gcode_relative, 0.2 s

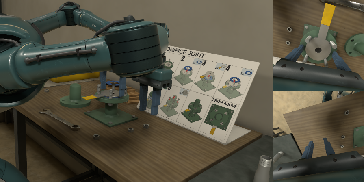R 416 -207 140, 0 -1 -100, -34 94 -1, 34. L 411 90 110, 0 0 -100, -35 94 0, 97. Base. Camera 53 -894 412, 41 87 -28, 91 -40 8

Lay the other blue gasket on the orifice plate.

T2 G91 G1 X3.5 Y12.0 Z24.5
